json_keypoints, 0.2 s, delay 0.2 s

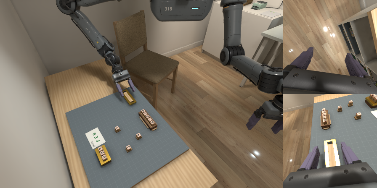R 305 -295 73, 67 41 -61, 52 -85 0, 64. L 593 287 134, 8 -10 -99, -13 -99 9, 94. Base. Camera 972 -208 710, -71 -1 -70, 0 100 -2
{"right": {"points": [223.9, -344.1, 146.5, 283.0, -258.8, 73.1, 326.5, -330.4, 72.9]}, "left": {"points": [583.4, 299.2, 252.6, 585.3, 231.0, 138.7, 600.2, 343.5, 128.5]}, "base": [0.0, 0.0, 0.000]}

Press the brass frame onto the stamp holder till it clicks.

{"right": {"points": [222.0, -345.9, 144.3, 280.6, -260.6, 70.5, 324.3, -332.1, 70.2]}, "left": {"points": [583.6, 299.2, 252.8, 585.6, 231.0, 138.8, 600.5, 343.6, 128.7]}, "base": [0.0, 0.1, 0.000]}
